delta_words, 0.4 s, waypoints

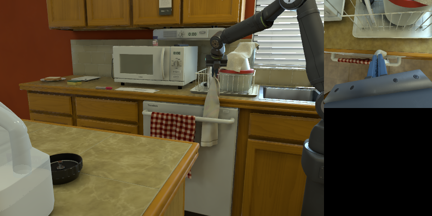R 293 167 1456, 4 82 57, 100 0 -8, 4. Camera 1223, 0 24 97, 100 0 0

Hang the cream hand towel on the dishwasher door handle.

R left 18 down 103 near 49 tipaway 1 close 4
